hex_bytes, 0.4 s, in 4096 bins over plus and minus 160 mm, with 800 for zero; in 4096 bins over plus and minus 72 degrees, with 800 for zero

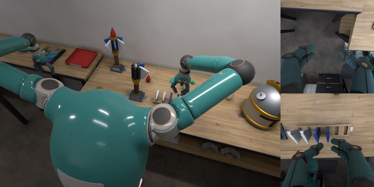R 242 796 680, 0 100 -1, 97 0 -26, 19, tips 0 -19 145, 12 17 147, -12 17 147. L -607 751 815, 0 100 1, 96 0 -28, 68, tips 0 43 146, 12 -42 147, -12 -42 147. Base. Camera 948, 0 77 64, 100 0 0

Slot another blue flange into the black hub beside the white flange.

7FD80D87E7F47FB815DA180080080080080080080080080080080080080080080076E800800800800800800800800800800800800
